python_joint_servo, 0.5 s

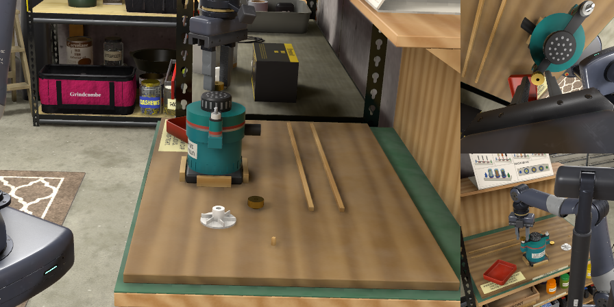R joints -56 25 65 0 91 -118, 317 385 170, 0 -1 -100, -11 -99 1, 34. Torso joints 405. Camera 1040 -715 525, -50 79 -35, 84 54 3
arm.servo_j([-0.981, 0.438, 1.127, -0.001, 1.583, -2.054])
arm.gripper.move(0.034)
torso.move(0.405)

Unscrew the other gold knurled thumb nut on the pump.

arm.servo_j([-0.981, 0.436, 1.131, 0.000, 1.579, -0.944])
